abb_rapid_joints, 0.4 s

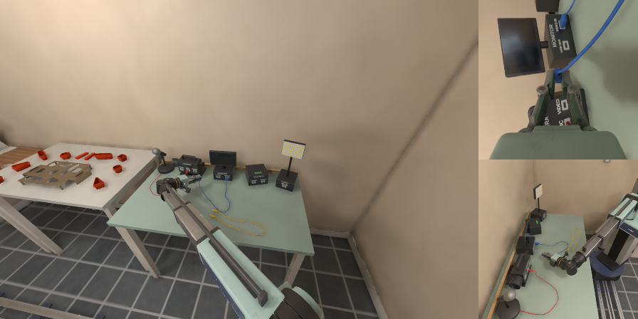R joints -11 80 201 164 -75 -86 8, 892 -62 95, 20 -94 -27, -9 26 -96, 11. Torso joints 611. Base. Camera 31 126 819, 71 -41 -57, -50 -86 0
MoveAbsJ [-10.8,79.8,201.1,164.1,-74.8,-86.4,7.6], vmax, fine, tool0;
g_MoveTo 11.1;
Set_torso [611.2];
Set_base [0.0,0.0,0.0];

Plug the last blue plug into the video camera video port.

MoveAbsJ [-12.5,76.6,270.8,234.6,-86.3,-102.5,13.6], vmax, fine, tool0;
g_MoveTo 0.1;
Set_base [0.1,0.0,0.0];
